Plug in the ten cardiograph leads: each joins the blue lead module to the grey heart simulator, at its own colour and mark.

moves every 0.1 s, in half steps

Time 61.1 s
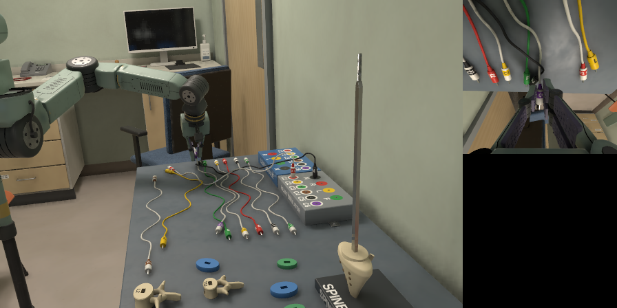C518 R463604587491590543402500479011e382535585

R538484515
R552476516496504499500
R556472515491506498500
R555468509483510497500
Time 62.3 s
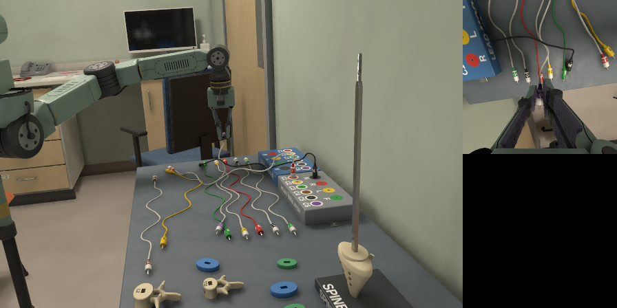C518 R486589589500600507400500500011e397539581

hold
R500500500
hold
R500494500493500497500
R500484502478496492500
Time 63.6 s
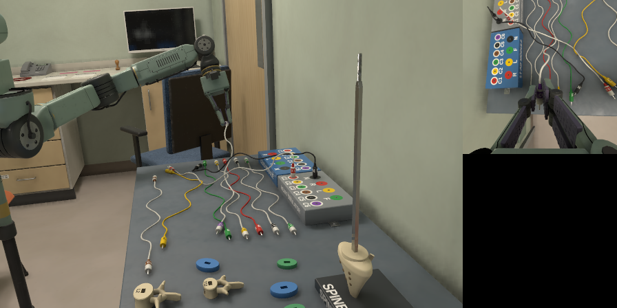C518 R489576588524586455403520486011e393548584

R513472491468494482500
R516472489466494482500
R516470489468494482500
R520470486468494482500
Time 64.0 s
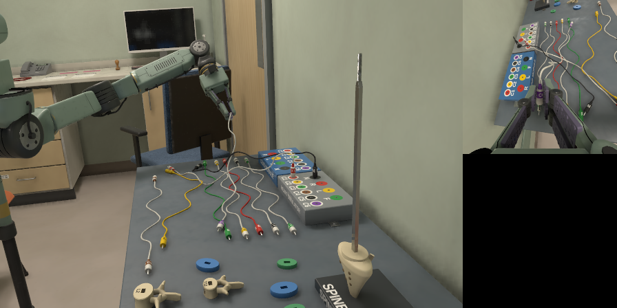C518 R492570586537569438407528475011e393554585

R521470484468492482500
R523470481468492482500
R525468481469492480500
R528466478469490480500
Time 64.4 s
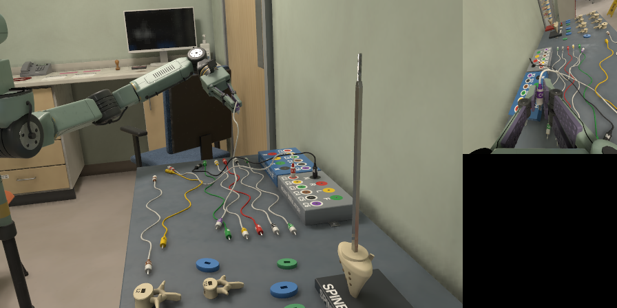C518 R498563581549546427413533463011e392562585

R533466473470488482500
R537464470468488482500
R540462465468486484500
R544464463471482485500
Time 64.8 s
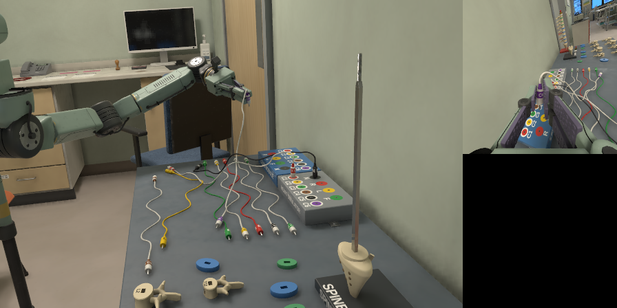C518 R506555574561522424422533447011e392571585

R550464455471478487500
R554470455472476491500
R554474453471476498500
R552480453472476502500
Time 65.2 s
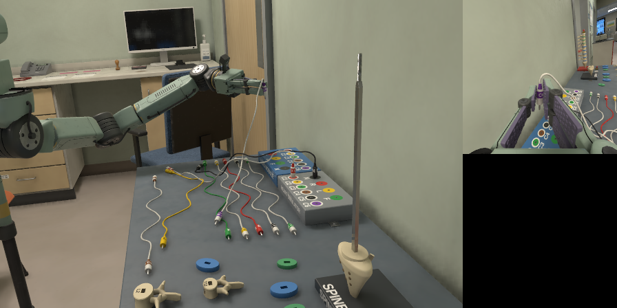C518 R518548564574504433434522428011e391580583

R552486453472476504500
R550496455473476505500
R548504456471476506500
R544514456471476506500
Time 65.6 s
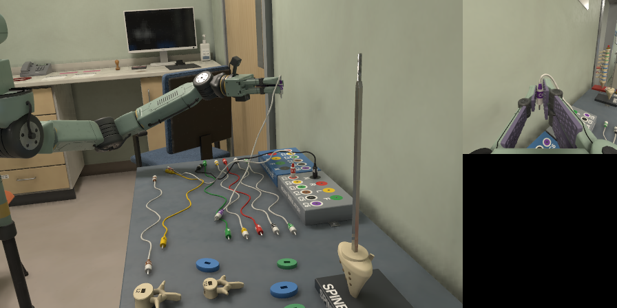C518 R528548555585494447447503415011e392583582

R545526458473474505500
R541536459474474503500
R537550460478472500500
R535564462484468499500e507414515
